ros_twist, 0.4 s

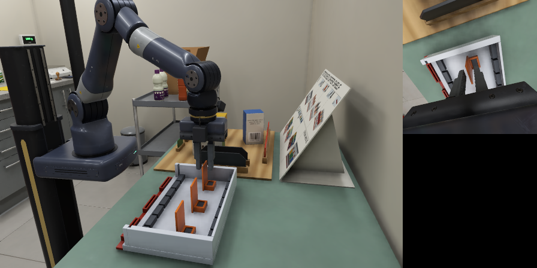R 530 -244 942, 0 0 -100, 100 -5 0, 20. Base. Camera 667 -911 1254, -20 93 -32, 98 20 -3

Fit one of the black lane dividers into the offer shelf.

twist: {linear: {x: 0.003, y: 0.070, z: 0.089}, angular: {x: 0.00, y: 0.00, z: -0.89}}
gripper: {position: 0.023}
cmd_vel: {linear: {x: 0.000, y: 0.000}, angular: {z: 0.000}}
